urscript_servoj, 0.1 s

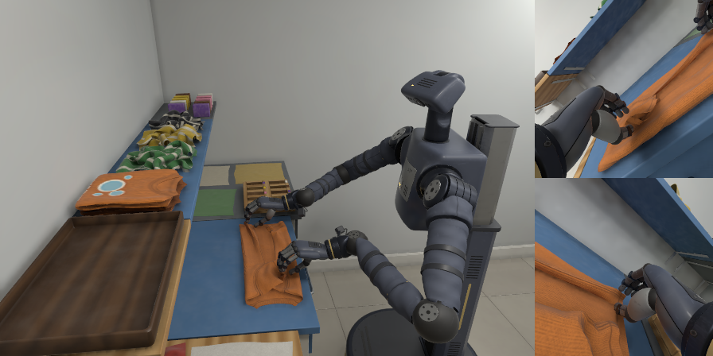R joints 46 30 -66 102 -15 -55 73, 648 -60 833, 63 11 -77, 76 14 64, 23, tips 15 28 124, 21 66 125, 4 66 125, -13 66 122, -27 68 109. L joints 25 57 -56 135 -20 -73 75, 504 222 843, 60 11 -80, -80 0 -60, 23, tips 15 -28 124, 21 -66 125, 4 -66 125, -13 -66 121, -27 -68 109. Torso joints 595. Base. Camera 461 1144 1556, 10 -91 -41, -100 -9 -2
servoj([0.8078, 0.5306, -1.1530, 1.7802, -0.2688, -0.9515, 1.2725]) # right
rq_move(194) # right
set_thumb([0.015, 0.028, 0.124]) # right
set_index([0.021, 0.066, 0.125]) # right
set_middle([0.004, 0.066, 0.125]) # right
set_ring([-0.013, 0.066, 0.122]) # right
set_little([-0.027, 0.068, 0.109]) # right
servoj([0.4429, 0.9979, -0.9700, 2.3599, -0.3515, -1.2761, 1.3069]) # left
rq_move(195) # left
set_thumb([0.015, -0.028, 0.124]) # left
set_index([0.021, -0.066, 0.125]) # left
set_middle([0.004, -0.066, 0.125]) # left
set_ring([-0.013, -0.066, 0.121]) # left
set_little([-0.027, -0.068, 0.109]) # left
set_torso([0.595])
set_base([0.000, 0.000, 0.0000])

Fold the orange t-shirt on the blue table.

servoj([0.8101, 0.5620, -1.1536, 1.8487, -0.2264, -0.9860, 1.2389]) # right
servoj([0.4481, 1.0277, -0.9626, 2.4167, -0.2983, -1.2980, 1.2756]) # left
rq_move(194) # left
set_index([0.021, -0.065, 0.125]) # left
set_ring([-0.013, -0.065, 0.122]) # left
